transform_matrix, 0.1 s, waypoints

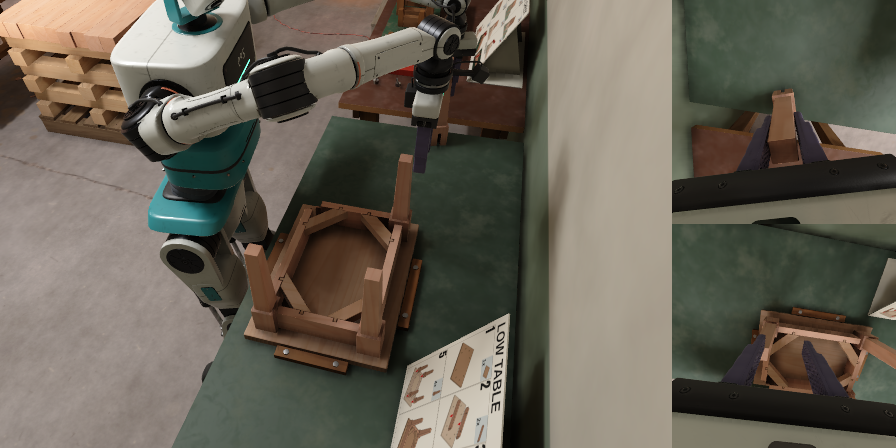R 541 -107 1092, 0 0 -100, -12 -99 0, 59. L 605 357 959, 0 0 -100, -98 -18 0, 32. Base. Camera 495 -935 1765, -11 67 -73, 99 14 -3
right matrix: 0.993 -0.121 -0.004 0.541 -0.121 -0.993 -0.004 -0.107 -0.003 0.005 -1.000 1.092; gripper: 0.059
left matrix: 0.176 -0.984 0.003 0.605 -0.984 -0.176 0.002 0.357 -0.001 -0.004 -1.000 0.959; gripper: 0.032
base: 0.000 0.000 0.000

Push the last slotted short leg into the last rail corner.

right matrix: 0.991 -0.130 0.002 0.541 -0.130 -0.991 -0.001 -0.107 0.003 0.000 -1.000 1.092
left matrix: 0.173 -0.985 -0.001 0.603 -0.985 -0.173 0.001 0.354 -0.001 0.001 -1.000 0.963; gripper: 0.001
